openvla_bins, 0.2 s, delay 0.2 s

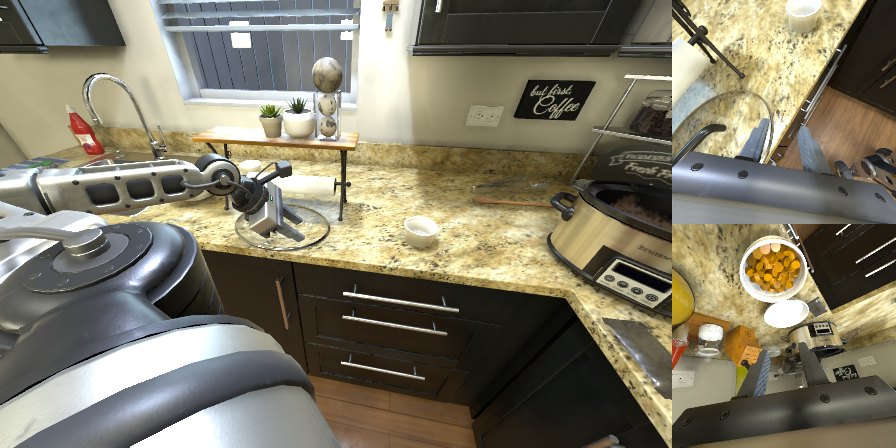R 485 207 -23, 42 24 88, -81 -35 48, 40. L -89 9 558, 53 45 72, 19 77 -62, 41. Base. Head 52 36. Camera 438, 0 -81 -59

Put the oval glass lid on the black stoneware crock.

128 128 128 128 128 128 92 118 119 138 135 127 145 94 128 128 128 128 128
